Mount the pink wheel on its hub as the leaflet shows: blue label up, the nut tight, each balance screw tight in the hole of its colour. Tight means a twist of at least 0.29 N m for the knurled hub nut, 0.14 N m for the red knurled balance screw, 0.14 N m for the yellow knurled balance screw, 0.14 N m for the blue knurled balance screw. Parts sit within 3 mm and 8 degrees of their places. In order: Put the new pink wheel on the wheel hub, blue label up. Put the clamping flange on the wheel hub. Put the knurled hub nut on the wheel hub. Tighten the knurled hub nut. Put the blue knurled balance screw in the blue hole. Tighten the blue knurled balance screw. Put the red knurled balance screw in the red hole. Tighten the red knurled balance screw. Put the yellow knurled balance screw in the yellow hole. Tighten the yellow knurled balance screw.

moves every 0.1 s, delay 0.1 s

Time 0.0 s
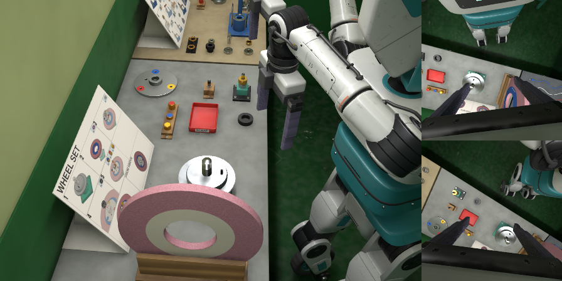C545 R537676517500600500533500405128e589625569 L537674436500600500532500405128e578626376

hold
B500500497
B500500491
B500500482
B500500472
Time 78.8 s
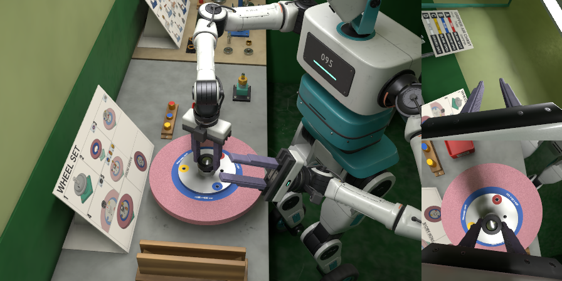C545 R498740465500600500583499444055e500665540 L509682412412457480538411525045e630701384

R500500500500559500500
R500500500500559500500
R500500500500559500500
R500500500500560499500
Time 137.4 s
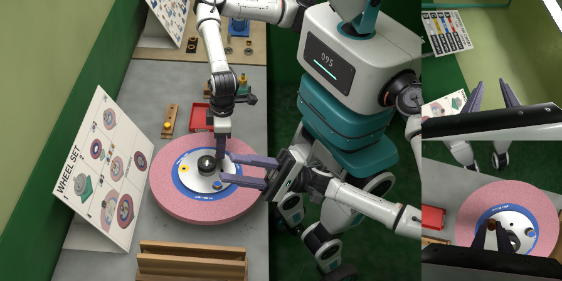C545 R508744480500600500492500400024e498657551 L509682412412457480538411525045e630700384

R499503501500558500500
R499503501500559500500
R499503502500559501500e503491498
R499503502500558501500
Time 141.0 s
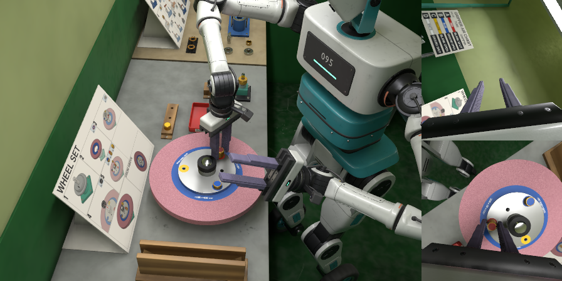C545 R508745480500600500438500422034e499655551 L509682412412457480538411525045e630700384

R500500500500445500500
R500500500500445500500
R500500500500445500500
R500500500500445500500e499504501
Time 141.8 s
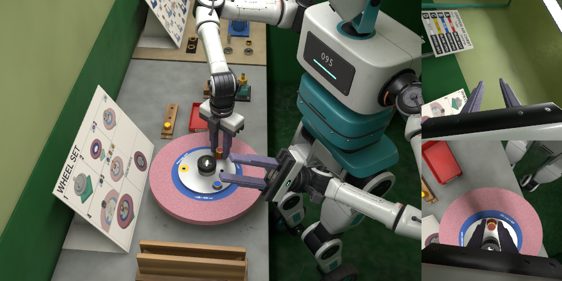C545 R508745480500600500583500445034e498660552 L509682412412457480538411525045e630700384

R500500500500470500500
R500500500500485500500e501497498
hold
hold
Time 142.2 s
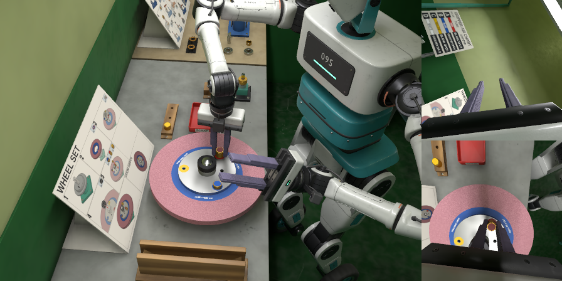C545 R508745480500600500598500479024e497661552 L509682412412457480538411525045e630700384

R500500499500500500500
hold
hold
R500500499500518500500
R500500499500537500500
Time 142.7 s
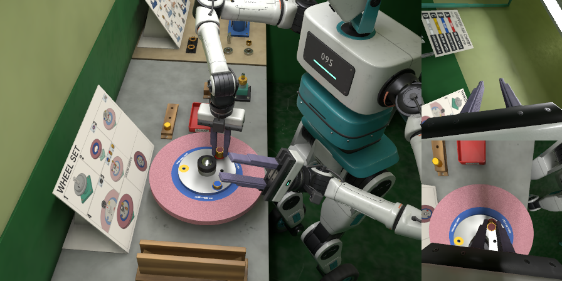C545 R508745480500600500597500476024e498660552 L509682412412457480538411525045e630700384

R500500499500549500500
R500500500499555500500
R500500500499558500500e502492498
R499500500500558500500
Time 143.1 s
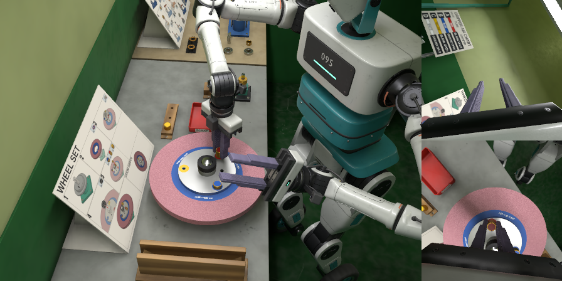C545 R508745480500600500554500416024e498660552 L509682412412457480538411525045e630700384

R499500500500558500500
R499500500500558501500
R499500501500558501500
R499500501500558501500e502492499
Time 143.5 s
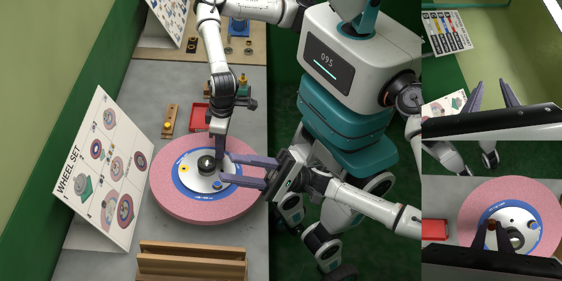C545 R508745479500600500481500402024e499657551 L509682412412457480538411525045e630700384

R499500501500558501500
R499500502500558501500
R499500502500558501500e503490498
R500500502500557501500
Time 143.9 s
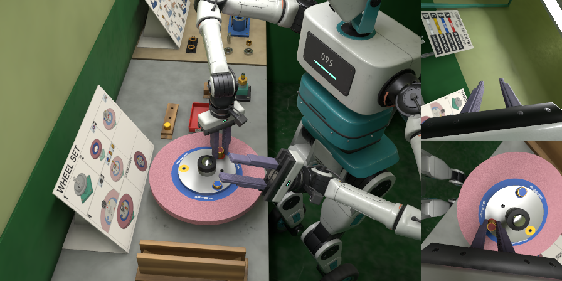C545 R508745479500600500413500451024e499654550 L509682411412457480538411525045e630700384

R500500502500557501500
R500500502500558501500e504490497
R501500502500558501500
R501500502500558501500
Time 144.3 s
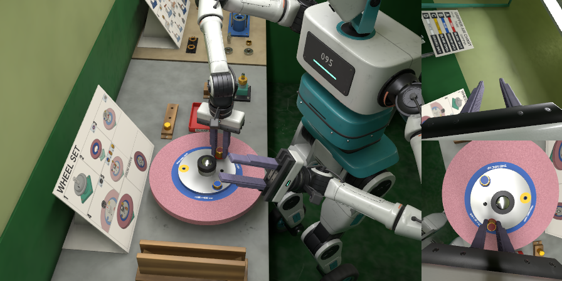C545 R507745479500600500411500545024e501650549 L509682412412457480538411525045e630700384

R501500502500558501500e506487495
R502500502500557500500
R502500502500557500500
R502500502500558500500e508486493
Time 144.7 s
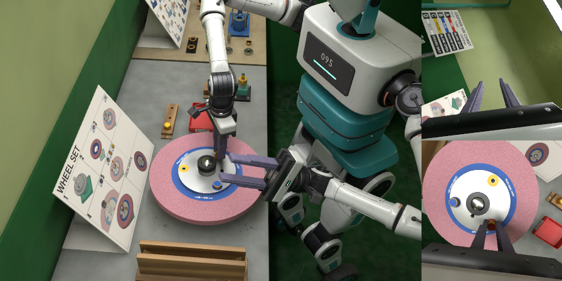C545 R507745479500600500477500597024e503646548 L509682412412457480538411525045e630700384

R502500501500558500500
R502500501500557500500
R502500501500552500500
R502500500500541500510
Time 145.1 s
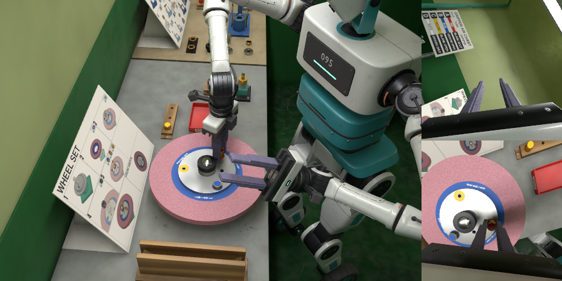C545 R507745480500600500559500581024e506640545 L509682412412457480538411525045e630700384

R502500500500510500500
R501500500500479500500
R502500500500458500500
R502500500500448500500
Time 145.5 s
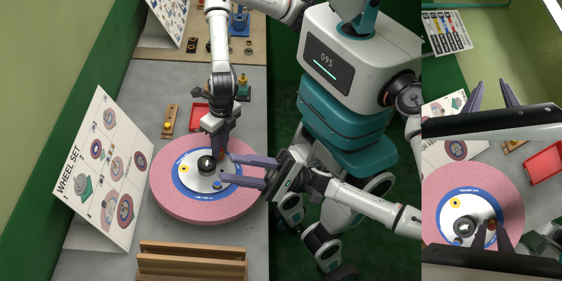C545 R507745480500600500566500575024e507639544 L509682412412457480538411525045e630700384

R502500500501444500500
R502500500501443500500e494510504
R500500500500444500500
R499501500500445500500
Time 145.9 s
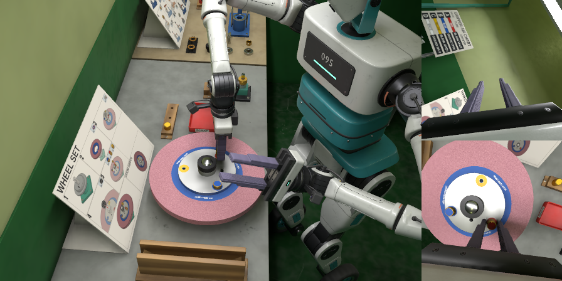C545 R508745480500600501481499598034e504644546 L509682412412457480538411525045e630700384

R500501500500445500500
R500500500500445500500
R500499500500445500500e497507504
R500500500501445499500
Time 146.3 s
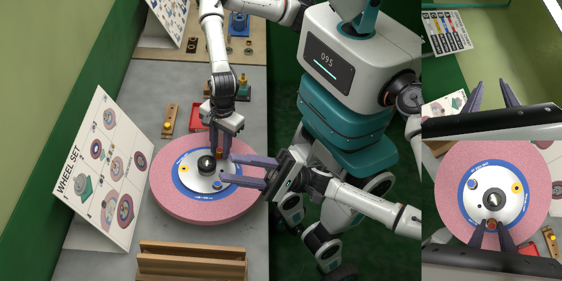C545 R508745480499600500415499553034e501649549 L509682412412457480538411525045e630700384

R500500500501445500500
R500501500500445500500
R500500500500445499500e497507504
R500500500500445499500
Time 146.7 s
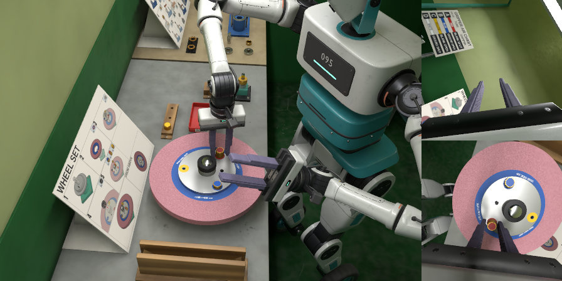C545 R508745480500600500404500473034e500653550 L509682412412457480538411525045e630700384

R500500500500445500500
R500500500500445500500
R500500500501445500500e499504500
R500500500500445500500
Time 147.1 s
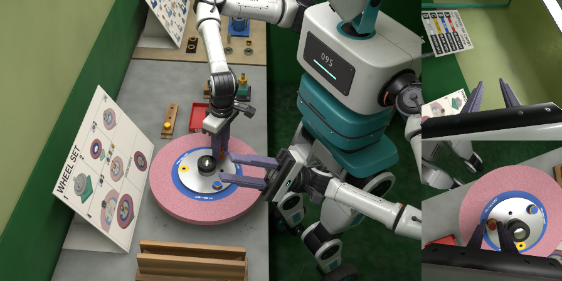C545 R508745480500600500455500411034e499656551 L509682412412457480538411525045e630700384

R500500500500445500500
R500500501500445500500
R500500500500445500500e499504501
R500501500501445500500
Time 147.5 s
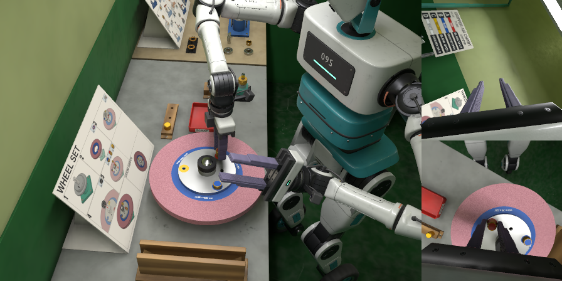C545 R508745480500600500526500403034e498659552 L509682412412457480538411525045e630700384

R500500500501445500500
R500500500500447500466
R500500500500458500500
R500500500500471500500e500500500
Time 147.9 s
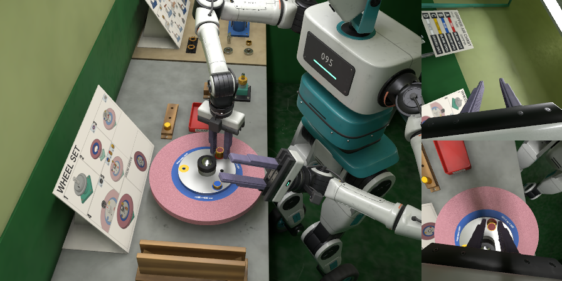C545 R508745480500600500592500460034e497661552 L509682412412457480538411525045e630700384

R500500499500485501500
R500500500500495501500
hold
hold
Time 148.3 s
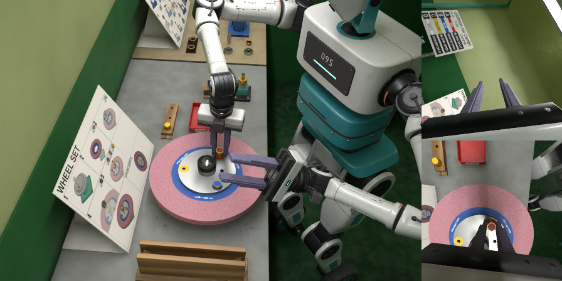C545 R508745480500600500598500479024e497661552 L509682412412457480538411525045e630700384

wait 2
R500500500500518500500
R500500500500537500500
R500500500500549500500
R500500500500555500500e502492498
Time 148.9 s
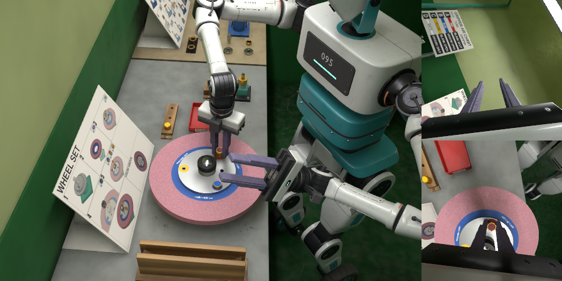C545 R508745480500600500584500446024e497661552 L509682412412457480538411525045e630700384

R500500500500557500500
R500500500500558501500
R499500500500558501500
R499500500500558500500
